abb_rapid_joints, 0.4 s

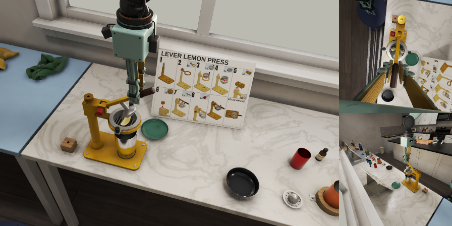R joints 53 31 111 0 38 -143, 449 -566 332, 0 0 -100, 100 0 0, 20. Torso joints 255. Base. Camera -138 -768 879, 70 11 -71, 23 -97 8
MoveAbsJ [53.5,31.5,110.6,0.1,37.5,-143.5], vmax, fine, tool0;
g_MoveTo 19.8;
Set_torso [254.6];
Set_base [0.0,0.0,0.0];

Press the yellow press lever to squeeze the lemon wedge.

MoveAbsJ [50.4,25.4,114.3,0.2,40.3,-140.5], vmax, fine, tool0;
g_MoveTo 15.4;
Set_base [0.0,0.1,0.0];
